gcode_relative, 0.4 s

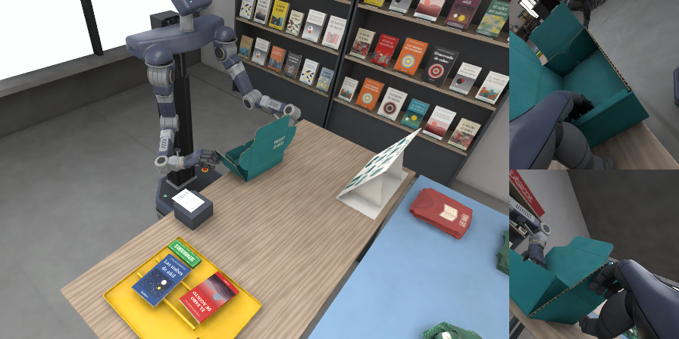R 433 -225 72, 70 58 -41, 32 26 91, 41, tips 15 19 124, 21 75 125, 4 75 126, -13 75 122, -28 77 109. L 536 76 17, 0 -1 -100, 8 100 -1, 72, tips 15 -3 124, 21 -91 126, 4 -90 125, -12 -91 121, -27 -93 108. Base. Camera 1273 -1070 1088, -44 61 -66, 77 63 7

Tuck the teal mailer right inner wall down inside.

T1 G91 G1 X20.1 Y47.5 Z12.8 A-2.0 B2.4 C10.2 S41.4
T2 G91 G1 X0.0 Y0.0 Z0.0 A0.0 B0.0 C0.0 S76.4
